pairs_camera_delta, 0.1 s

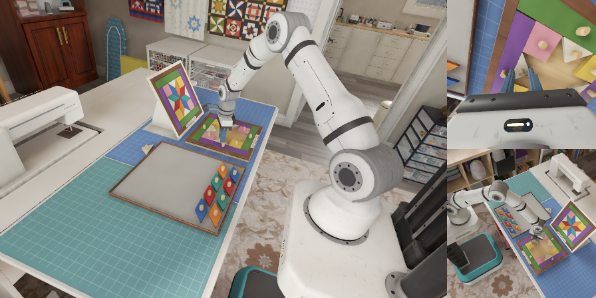R -7 -53 1112, -12 79 60, -17 -61 77, 28. Base. Camera 662, 12 -80 -59

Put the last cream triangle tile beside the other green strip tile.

position x=+1 y=-3 z=-3 | base forward=+0 left=+0 turn_left=+0.0
